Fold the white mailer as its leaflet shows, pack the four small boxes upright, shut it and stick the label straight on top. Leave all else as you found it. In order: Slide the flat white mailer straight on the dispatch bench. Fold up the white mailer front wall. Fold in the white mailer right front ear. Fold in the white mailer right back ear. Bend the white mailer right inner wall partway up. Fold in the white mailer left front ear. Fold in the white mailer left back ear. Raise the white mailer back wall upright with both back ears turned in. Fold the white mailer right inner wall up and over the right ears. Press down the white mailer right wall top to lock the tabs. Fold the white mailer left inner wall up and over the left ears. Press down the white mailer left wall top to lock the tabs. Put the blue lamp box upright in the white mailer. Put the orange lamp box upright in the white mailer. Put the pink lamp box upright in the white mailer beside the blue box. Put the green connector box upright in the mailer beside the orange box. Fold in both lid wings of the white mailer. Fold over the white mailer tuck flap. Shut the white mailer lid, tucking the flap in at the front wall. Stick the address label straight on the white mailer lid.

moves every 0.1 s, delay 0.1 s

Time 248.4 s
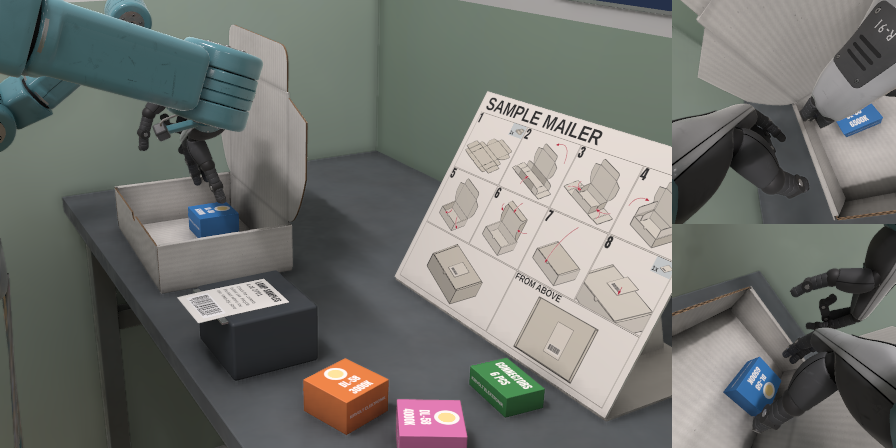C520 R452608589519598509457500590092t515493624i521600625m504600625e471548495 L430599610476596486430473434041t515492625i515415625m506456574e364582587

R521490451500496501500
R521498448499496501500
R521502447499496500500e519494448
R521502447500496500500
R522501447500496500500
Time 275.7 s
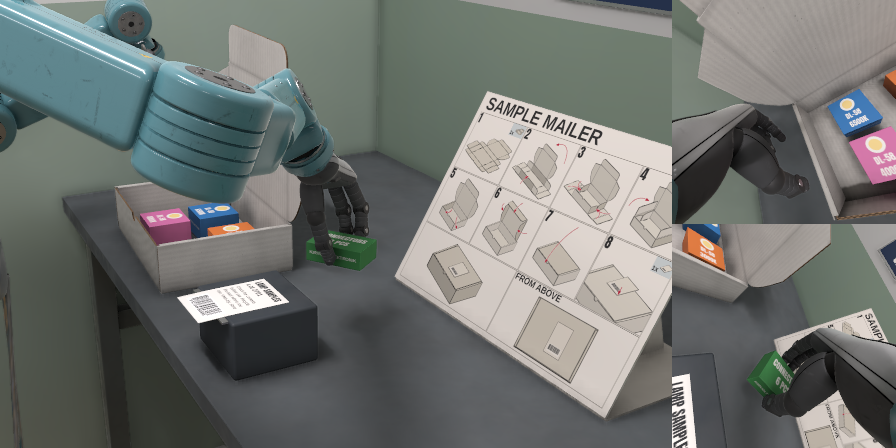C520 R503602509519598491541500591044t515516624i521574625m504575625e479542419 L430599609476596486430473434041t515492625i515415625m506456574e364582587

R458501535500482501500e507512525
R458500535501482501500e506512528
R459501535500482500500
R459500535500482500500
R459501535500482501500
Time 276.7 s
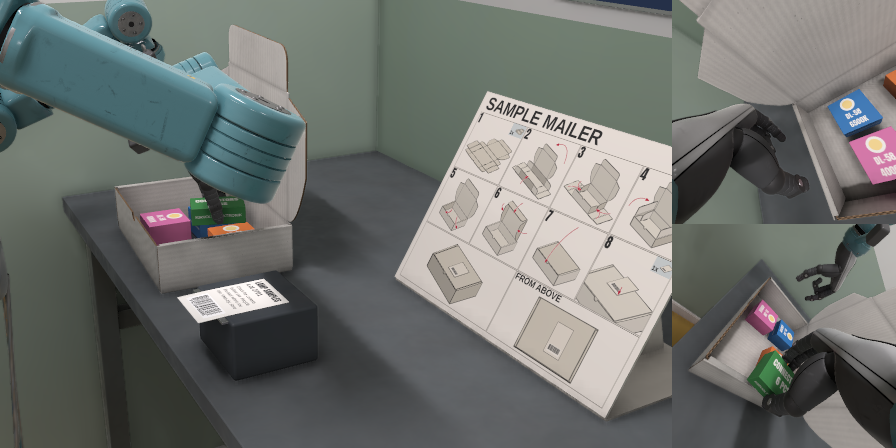C520 R459603546521598505475501597044t515516624i521574625m504575625e483554454 L430599609476596486430473434041t515492625i515415625m506456574e364582587

R471524525500488501500
R482539515500493501500
R492546506501496500500
R498544501
R500532499500500500500t500514498
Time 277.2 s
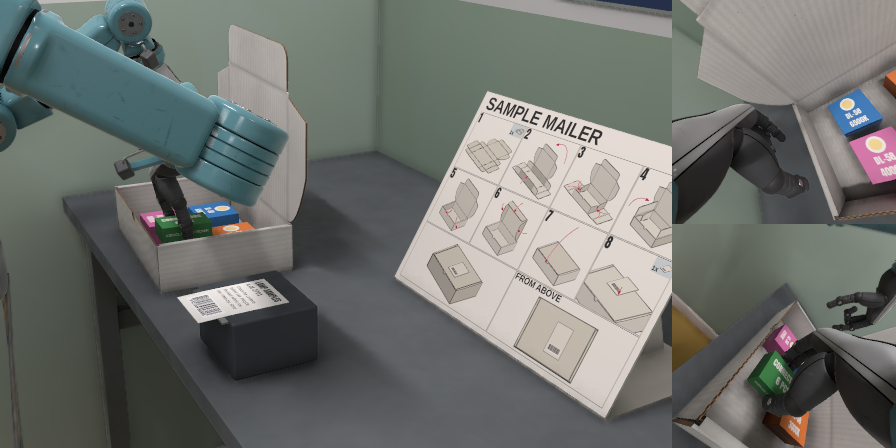C520 R446617557519598509457501590044t515516624i521574625m504575625e477561467 L430599609476596486430473434041t515492625i515415625m506456574e364582587

R500519499
R500508500
hold
hold
Rt500510499i500494499m500497499
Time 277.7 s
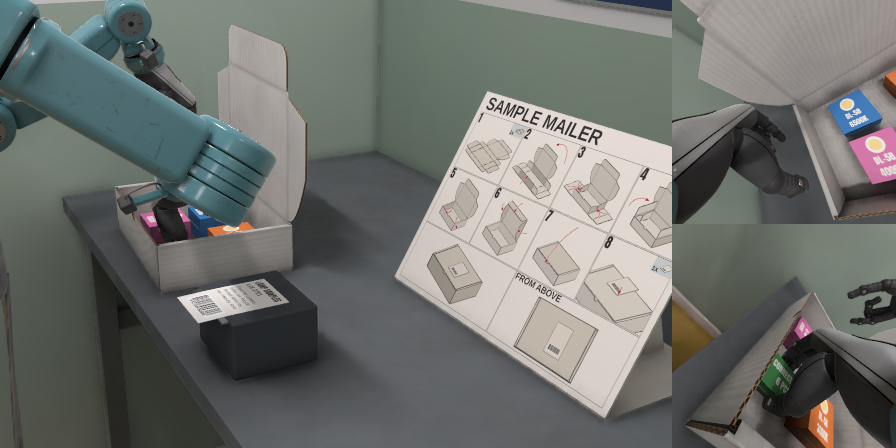C520 R445626557519598509457500590044t515516624i521574625m504574625e474565467 L430599609476596486430473434041t515492625i515415625m506456574e364582587

Rt500504500i500498500m500499500
Rt500499500i500501500m500501500
Rt500499500i500501500m500501500
Rt500499500i500502500m500502500
Rt500498500i500502500m500503500
Rt500495500i500507500m500507500
Rt500490500i500513500m500511500
Rt500487500i500520500m500515500
Rt501484500i500522499m500517500
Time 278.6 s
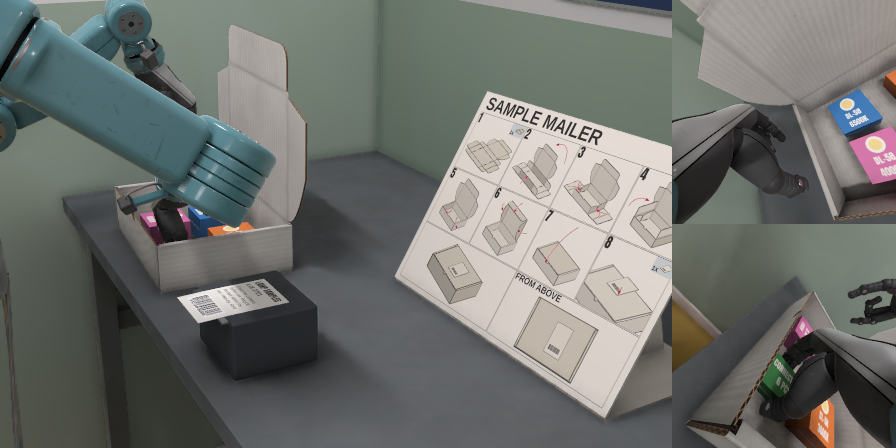C520 R445627557519598509457501590065t515506625i521586626m504585625e474565467 L430599609476596486430473434041t515492625i515415625m506456574e364582587

Rt501490500i500513499
Ri500503500
R500498500i500498501
R500486500
R503474501i500498500
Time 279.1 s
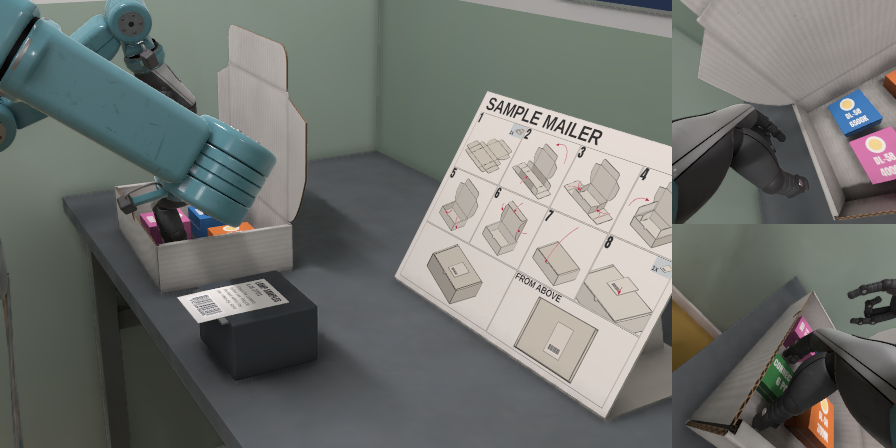C520 R445626557519598508457501590092t515494625i521601625m504600625e474565467 L430599609476596486430473434041t515492625i515415625m506456574e364582587

R516473505
R531480510e513478504
R544489513
R549497510
R542500494
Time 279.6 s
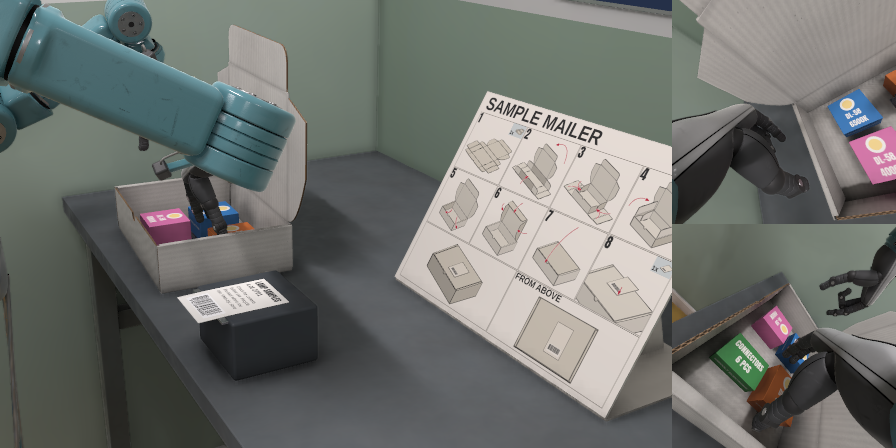C520 R460616562519598508457501590091t515494625i521600625m504600625e480557468 L430599610476596486430473434041t515492625i515415625m506456574e364582587

R531500477
R526500468t499497499
R523499468t498495499
R518490476t498494498
R510479486t498494498
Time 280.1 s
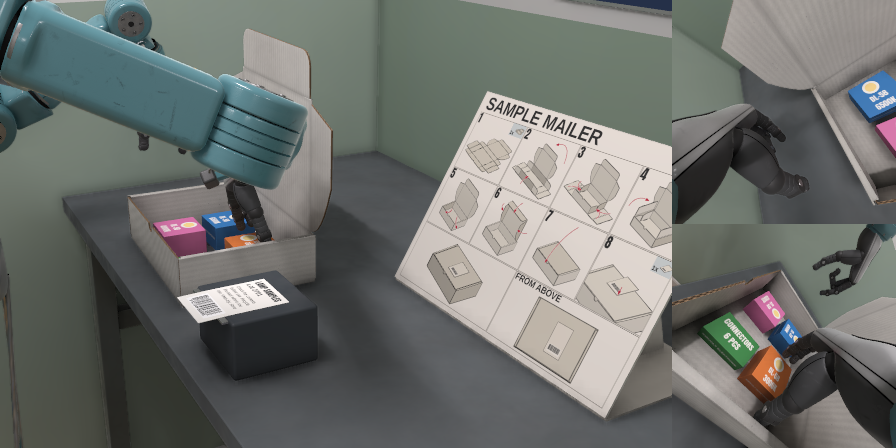C520 R475615550519598509457500590089t516496625i521600625m504600625e483552457 L430599609476596486430473434041t515492625i515415625m506456574e364582587

R502469496
R497467503t499494498e506483501
R496478504t500499500
R498493502t501502501
hold
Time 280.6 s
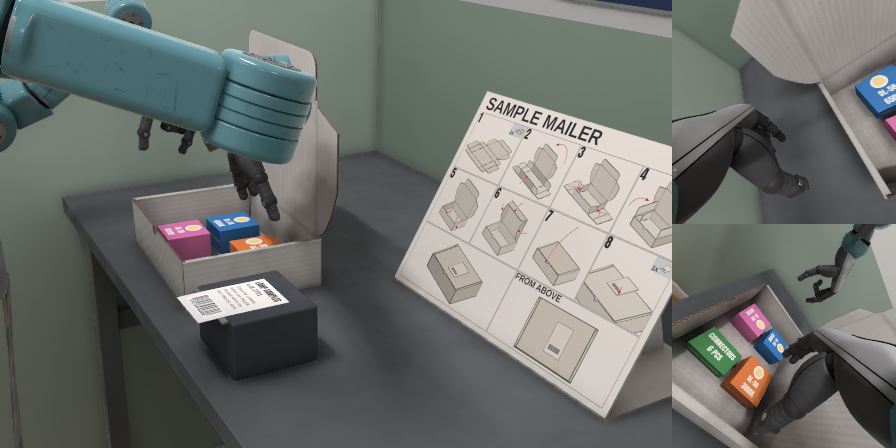C520 R476602549519598508457501590094t514491623i521600625m504600625e486545453 L430599610476596486430473434041t515492625i515415625m506456574e364582587

hold
R500499500 L500499500
R500494500e497502499 L500494500e501495499
R500486500e492501498 L500486500e501486497
R499479500e490496498 L500478500e501479495
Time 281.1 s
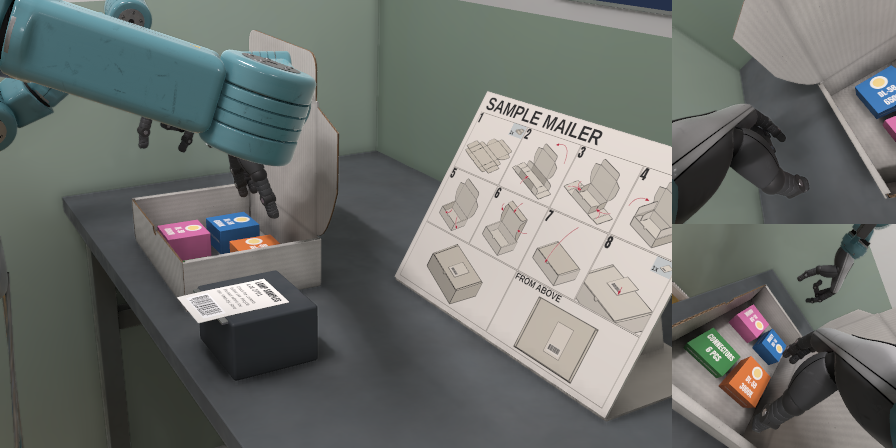C520 R476600549519598509457500590092t515493624i521600625m504600625e486546453 L430597610476596486430473434041t515492625i515415625m506456574e364581587

R499474500501500499500e490491499 L499474500e502476496
R500476500e491490499 L499476500e501476496
R500477500500500500500e491489500 L500477500e500476496
R500479500e491488501 L500479500e500477496
R500481500e491488501 L500480500e500478496
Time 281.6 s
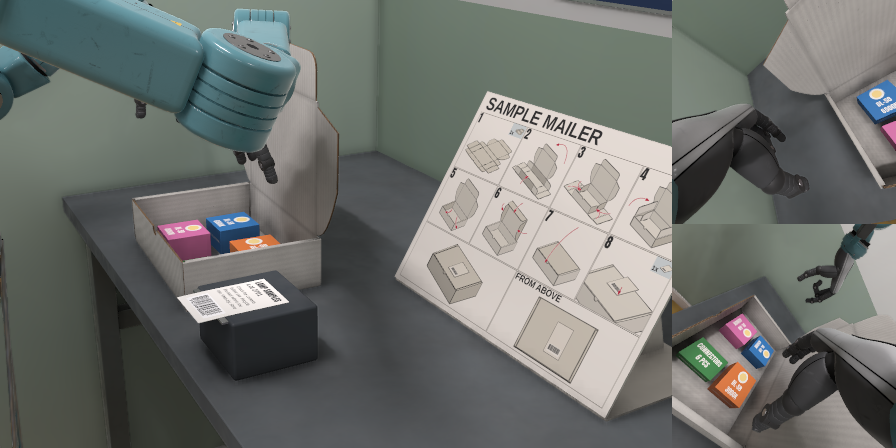C520 R476587549519598509457500590092t515493624i521600625m504600625e481541453 L430584609476596486430473434041t515492625i515415625m506456574e365569585

R500484500e491490501 L500484500e499479495
R501491500e490495502 L501491500e498484494
R500498500e493501502
Re497503501 L500501500
L500501500
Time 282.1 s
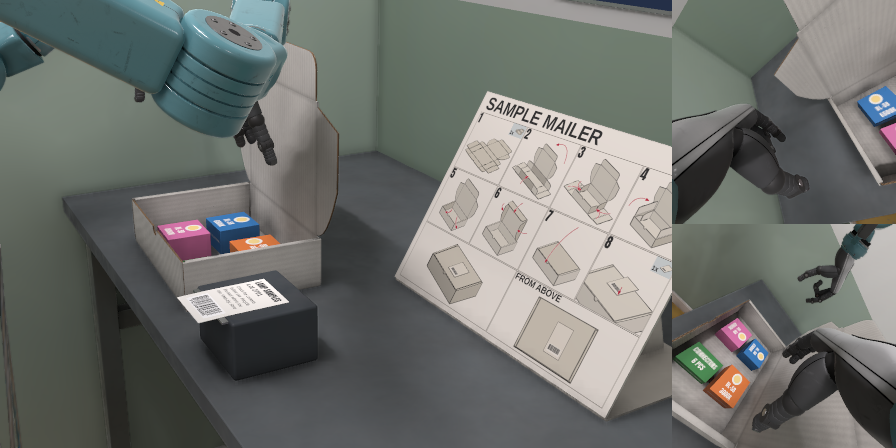C520 R476582549519598509457500590092t515493624i521600625m504600625e476537453 L430578609476596486430473434041t515492625i515415625m506456574e364560582

hold
hold
B497497500
B491488500
B484479500
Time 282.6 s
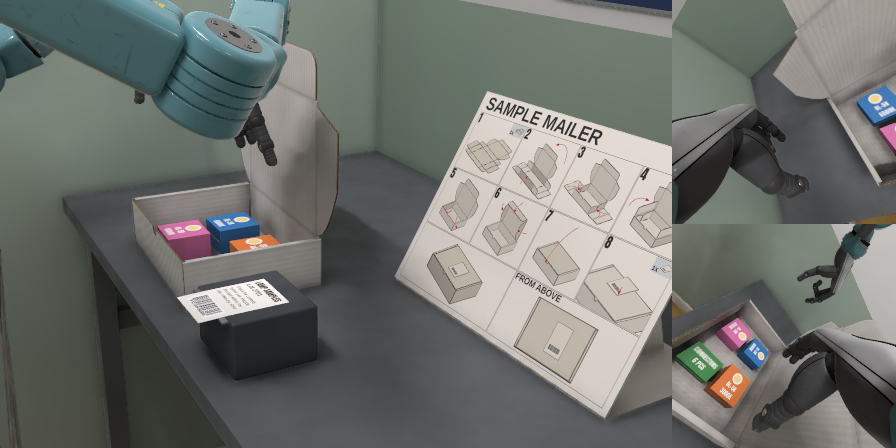C520 R476582548519598509457500590091t515493624i521600625m504600625e476538452 L430579609476596486430473434041t515492625i515415625m506456574e364560582

B482477500
B488485500
hold
hold
hold
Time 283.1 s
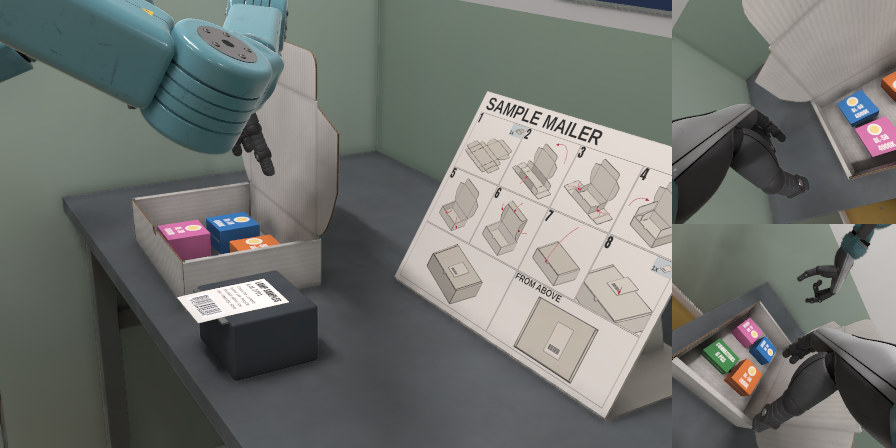C520 R476582538519598509457500590091t515493624i521600625m504600625e476538441 L430578598476596487430473434041t515492625i515415625m506456574e364560571

hold
hold
hold
hold
R500500500
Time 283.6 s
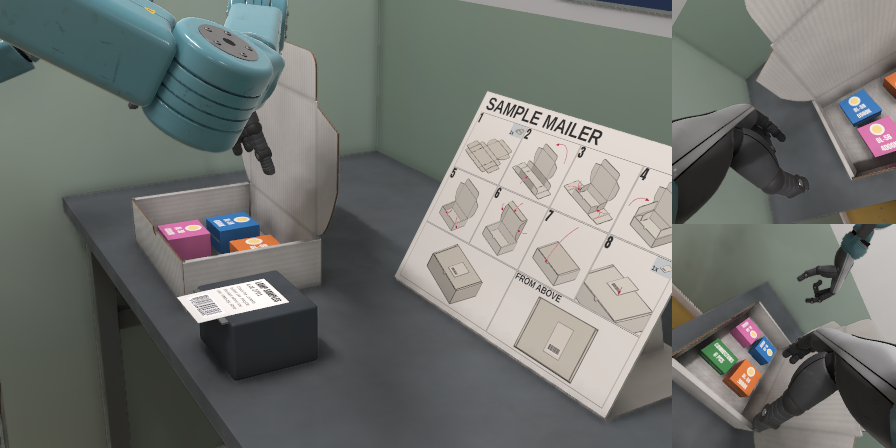C520 R476582538519598509457500590091t515493624i521600625m504600625e476538442 L430579599476596486430473434041t515492625i515415625m506456574e364560571

hold
hold
hold
Lt500502500i501497500m500500504
Lt500508501i502490501m499497521
Lt500515499i504487500m498475542
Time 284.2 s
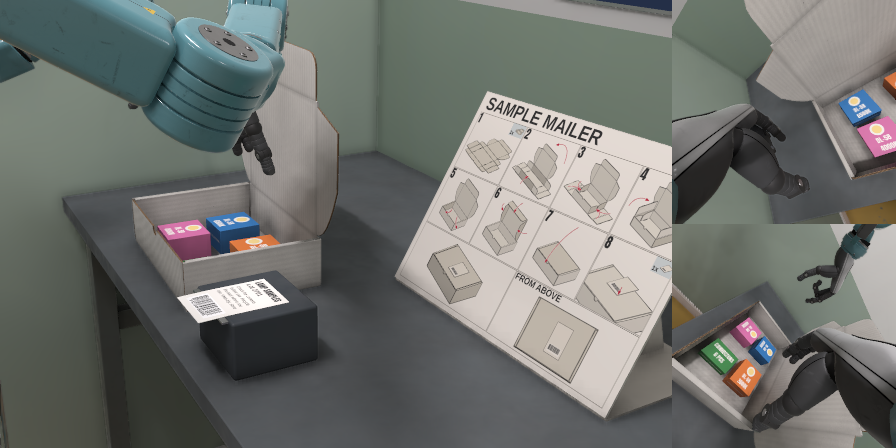C520 R476582538519598509457500590091t515493624i521600625m504600625e476538442 L430578599476596486430473434043t515493625i515413626m506457577e364560571

Lt500517498i505484498m498452543
Li504490498m499444526
Lt500507499i502494499m500462508
Lm500481501
Lm500493500
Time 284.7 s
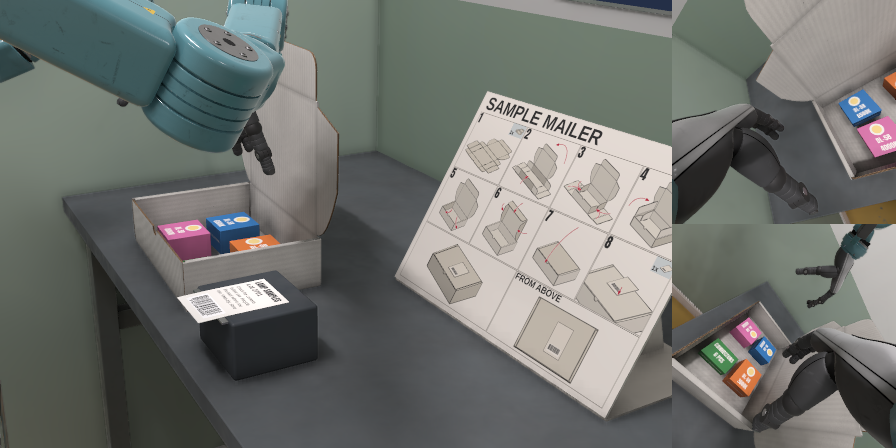C520 R476582538519598509457500590091t515493624i521600625m504600625e476538442 L430578599476596486430473434096t515512623i521394624m504398625e364560571

R500500499500501500500t500502500i500497500m500497500 Lt500497501i500507501m500504500
R502498498501506502500t500508500i500491500m500492500 L502498501499501498500t500492501i500512501m500511499
R504495496501511505500t500511500i500488500m500488500 L504495503498502496500t500487502i500514501m500511500e497497507
R505493494502515506500t500511500i500488500m500488500 L505494504498503495500t500486500i500512500m500512500e496495510
R505492494502517506500t500511500i500488500m500488500 L506494504498503495500t500489500i500512500m500512500e497495509
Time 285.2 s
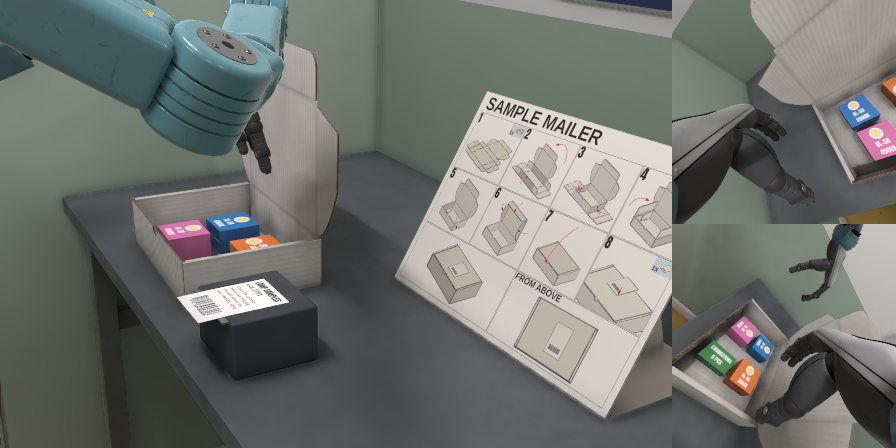C520 R477581537516598508467498594072t515503625i521589625m504590625e476538441 L431577599479597485428475435080t515502625i521408626m504405625e364559572

R505492493502518507500t500511500i500488500m500488500 L507493504497503494500t500490500i500511500m500512500
R506493493502518507500t500510500i500489500m500488500 L507492505497503494500t500488500i500512500m500512500
R506493493502518507500t500509500i500495500m500495500 L508491505497504493500t500489500i500510500m500512500
R506493493502517506500t500499500i500499500 L508492505497504493500t500490500i500505500m500505500
R505493493502517506500t500502499i500496499m500498499 L508492505497504493500t500502500
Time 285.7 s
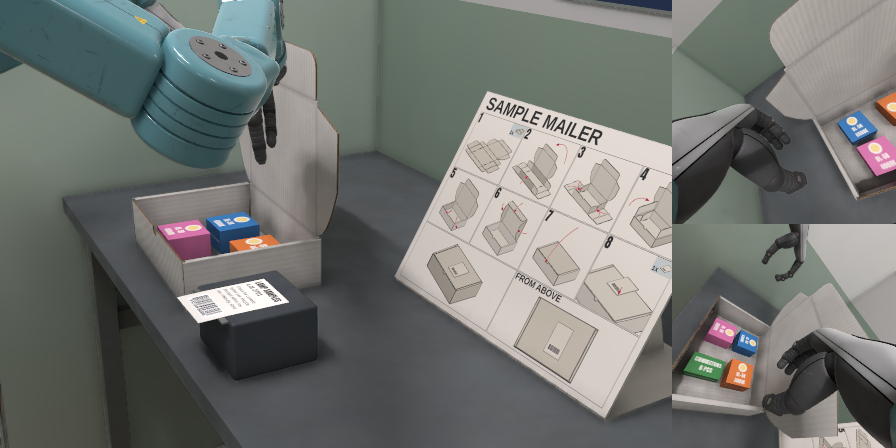C520 R479577533506599508500492600042t515517625i521574625m504575625e475539435 L436573602489598481421480442044t515484625i521426626m504425625e363558575

R505493493502518507500t500501500i500498500m500497500 L508492506498503494500t500495499i500506499m500503499
R506493493502518507500t500502500i500499500m500499500 L509492506497503494500t500499500i500501500m500503500
R506493493502518507500t500507499i500497500m500498500 L510493506497504493500t500496500i500503500m500501500
R506492494502518507500t500501500i501500500m501500500 L511493506497504493500t501486497i500507498m500504499
R506492493502517506500t500505500i500497500m500498500 L512493507497504494500t500497500i501500500m500501500
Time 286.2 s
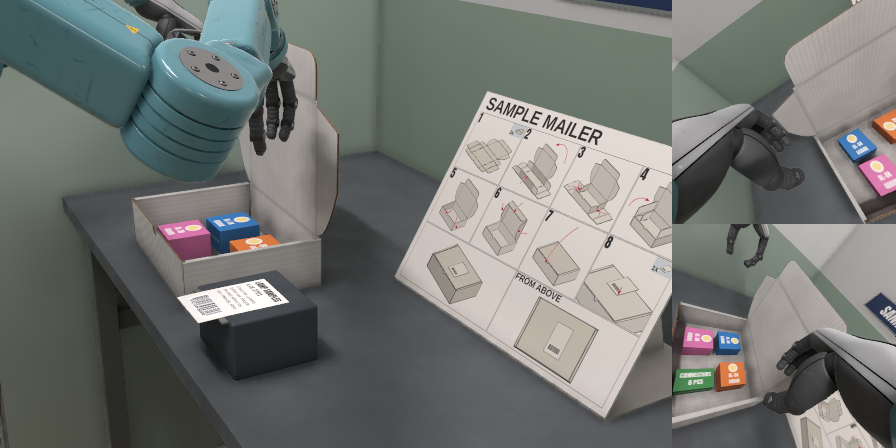C520 R482573530497599511533490594036t515521624i521571625m504572625e474541430 L441569605500597477416487448037t515480624i521430625m504427625e365556577

R507493493502517506500t500500501i500502500m500501500 L514493508497504494500t500502500i501496500
R508494494502518507500m500501500 L516493509498503493500i500494501m500498501
R508493494502518507500t500499500m500501500 L517494509498503494500
R508493494502518507500 L518494509498503495500
R510493495502517506500 L518496509498502496500
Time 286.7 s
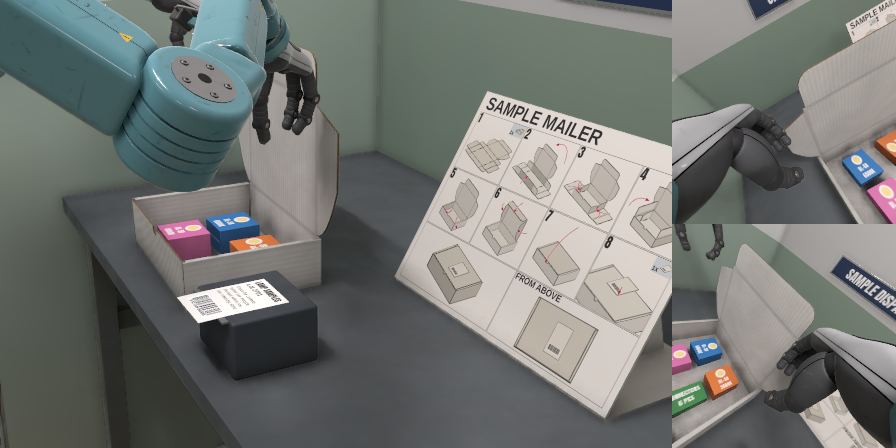C520 R485569527489598517563493578037t515521625i521572625m504573625e473542428 L449566609508596472411494454037t515479624i521428625m504427625e369552579

R512493496502517506500 L518497509499501497500e508487507
R514494497502518507500 L517498509499501498500e505485510
R517494499502518507500 L515499508500501498500
R523494503501516506500 L513500507
R529496506501513505500 L512501506
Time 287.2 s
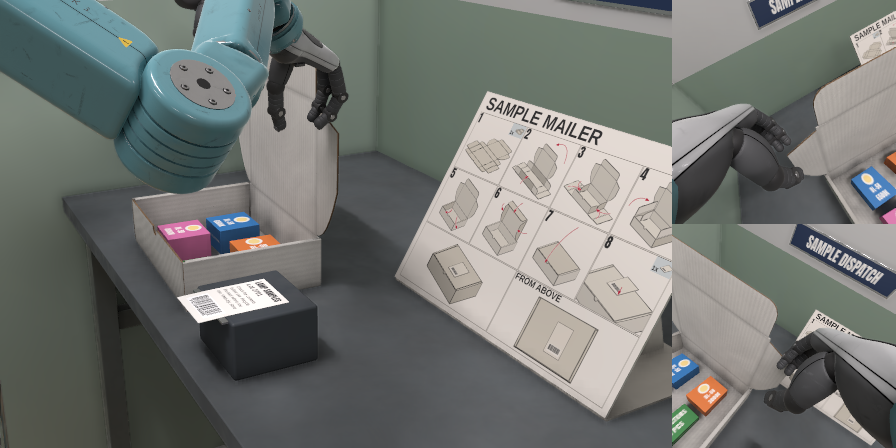C520 R493565525484595525585500553037t515521625i521572625m504573625e472543430 L458564613512595470410497456037t515479624i521427625m504427625e374544583

R529499509501508503500 L511501505
R525500510501504501500 L509500504
R515500507 L505500502
R506500502500500499500
R500500500
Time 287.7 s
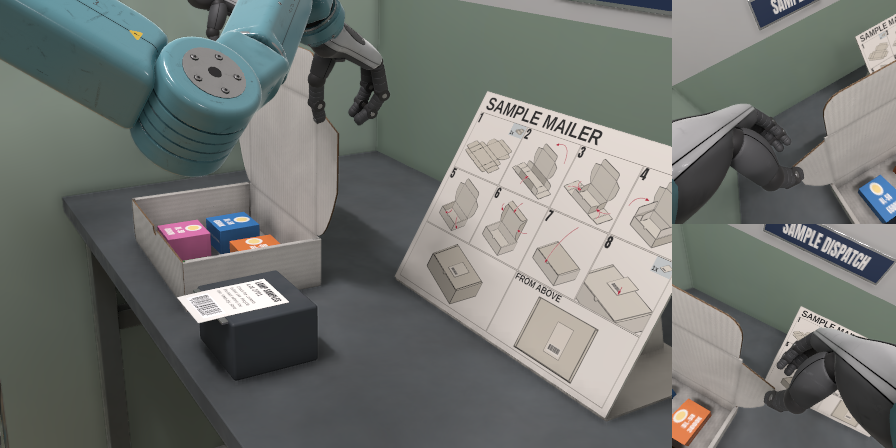C520 R505565530483594528590503544037t515521625i521572625m504573625e474542437 L463565616512595470410497456037t515479624i521427625m504427625e378540583

hold
hold
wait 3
R500501499
hold
R500500500
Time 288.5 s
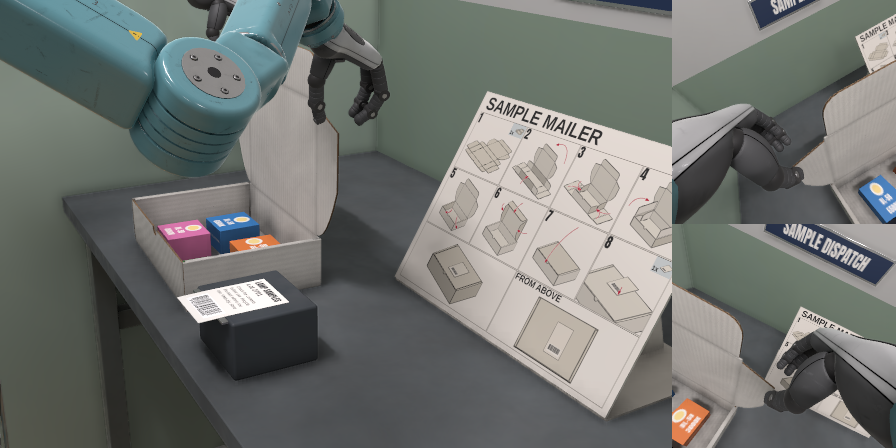C520 R505565529483595528590503544037t515521625i521572625m504573625e474542437 L463565615512595470410497456037t515479624i521428625m504427625e378540583

hold
R499502501t500506500i500496500m500495500 L500503500t500495500i500504500m500505500
R498507502 L500507498
R497511503t500505500i500496500m500495500 L500511496i500505500m500506500e493505502
R497513503500500499500t500505500i500496500m500495500e498503499 L501513495500500499500t500496500i500504500m500505500e491506502
R497514503t500504500i500496500m500495500 L500514495i500504500m500505500
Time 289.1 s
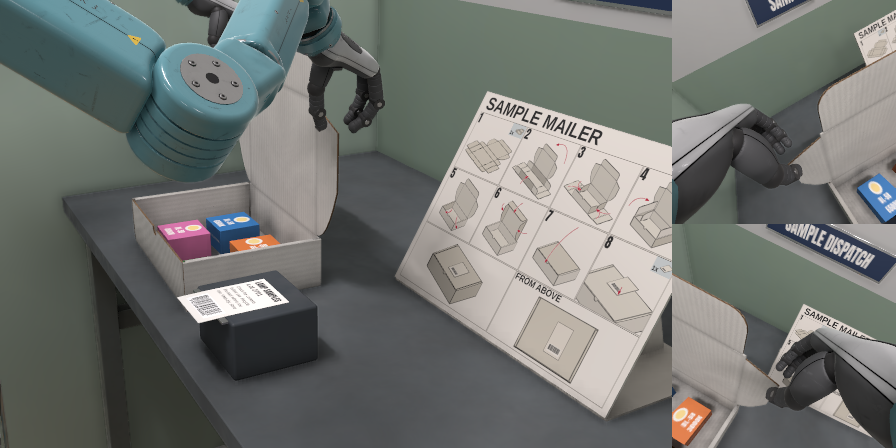C520 R504568530483595528590503544026t515527625i521568625m504567625e473543437 L463568614512595470410498456027t515474624i521432625m504433626e377541583

R496514503t500505500i500496500m500495500 L500514494t500497500i500505500m500506500
R496513504501500500500t500504500i500495500m500495500 L500513495t500497500i500505500m500506500
R497512503501500499500t500505500i500495500m500495500 L500512496500500499500t500497500i500505500m500506500
R498509502t500505500i500495500m500495500 L500509497t500496500i500505500m500506499
Rt500505500i500495500m500495500 Lt500496500i500505500m500506499
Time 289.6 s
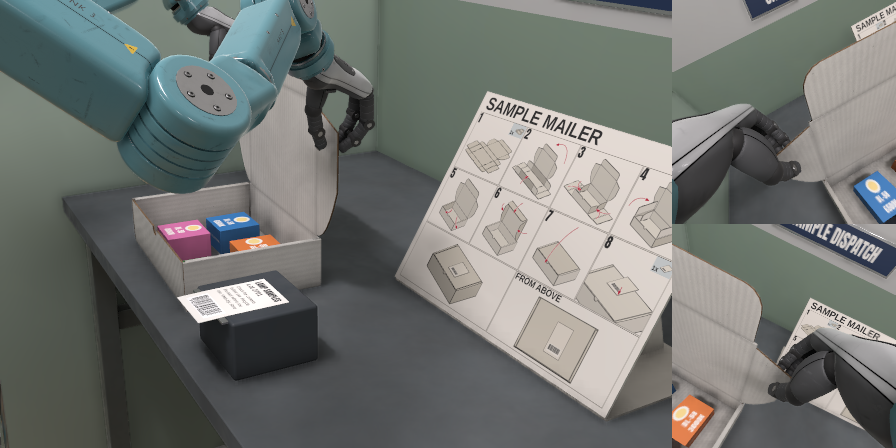C520 R502575532485595529590501544011t516534625i521561625m504559625e471546437 L463575612514594470410499456014t516470624i521440625m504442626e374545581

Rt499505500i500495500m500495500 Lt500496500i500505500m500505500
Rt499505500i500495500m500495500 Lt499496500i500505500m500505500
Rt500505500i500495500m500495500 Lt499496500i500505500m500501500
Rt500500499i500495500m500500499 Lt500496500i500505500m500499500
Rt501512496i499494498m500496498 Lt500496500
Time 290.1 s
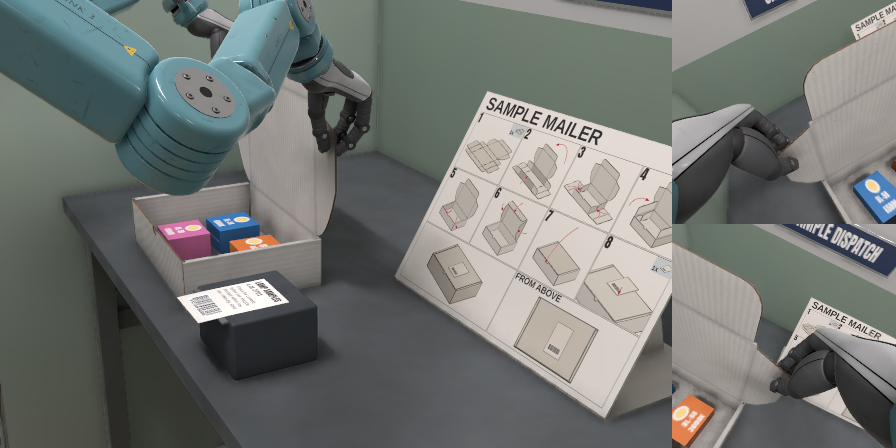C520 R502575532485595529590501544000t515539625i521554626m504554626e471546437 L463575612514594470410499456002t515464624i521447626m504448625e374546581

Rt502523490i499489494m500493496 Lt501496499i500504498m500502499
R499500500501504500500t504530486i499484491m501490495 L500500500500496500500t502486494i499511495m500506497
R498500499502512501500 L499501499499488499500t503476489i498517491m501509495
R497499499502517501500t503528487 L497500498498483498500t503474488i498518491m501509496
R496499499503519501500i492487493 L496499498498481498500e489513495
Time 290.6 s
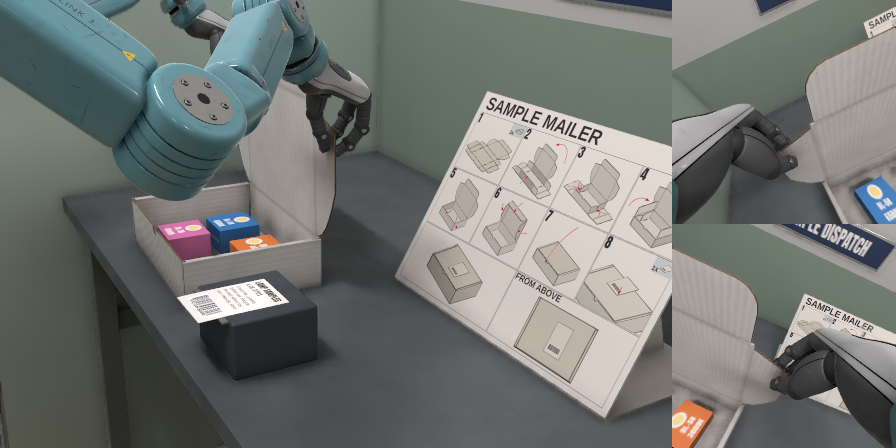C520 R502576531488594532594501534000t516540624i528551624m505554625e470547437 L463575612518594471416499446000t515462624i523450625m505448625e373548580

R495499500503519500500m499489495 L497499498498481498500i496515492m500510495e488510497
R495500499503519500500 L497500497498481498500
R495500498503519500500 L496500497497481498500
R496500497503519500500t507528487m501487493 L495500496497481498500
R495500498503520500500 L495500496498481498500e493509495
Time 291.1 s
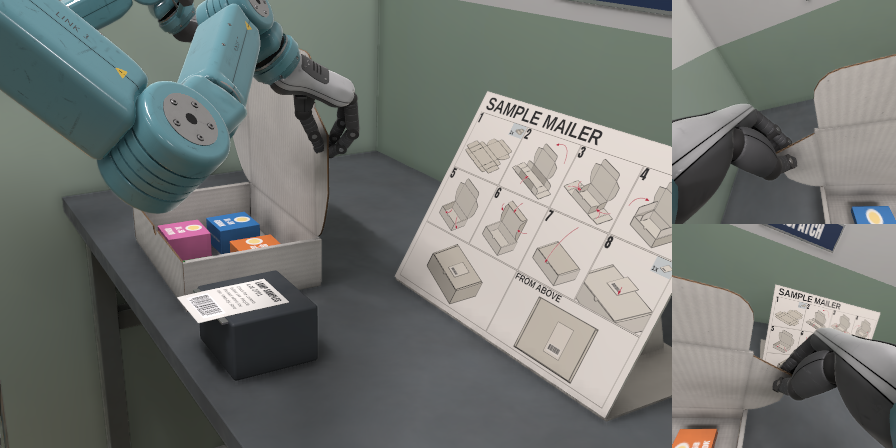C520 R500575531500592539600500500000t512541624i517552624m503556626e466552442 L461575611530592476439499421000t514462623i522451624m504447625e368554576

R494500499503520500500 L495500496499480498500e493507497
R492500499502519500500 L495500495499480498500t506475488i497514493m501513493e496506494
R492500500501519500500 L495500494499481499500e499505494
R490500500500519500500 L494500492499482499500e499503497
R488500501501518499500 L493500490500482499500t507476489m499516492e498503498
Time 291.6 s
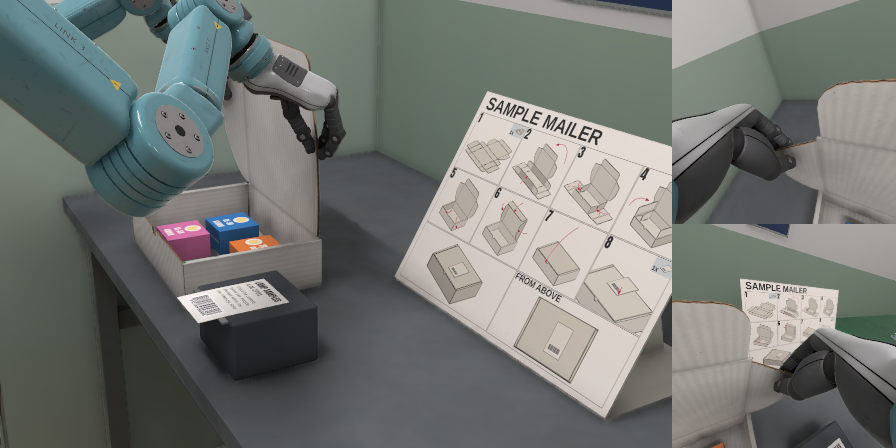C520 R497575530514591539594500466000t510541624i517552624m502557626e460556450 L459575609539591487470500405000t513461623i523452624m507444626e366558573

R487501502501516498500 L493500488500483498500e497502498
R486501503501515498500t510527487i503487494m503484492 L494500486500485497500e498502498
R485501504502512498500 L495501485500489497500e497504497
R485502504503506497500 L495502485501494496500t507476489m495516491e494507495
R485502504503502496500 L495503485501498496500
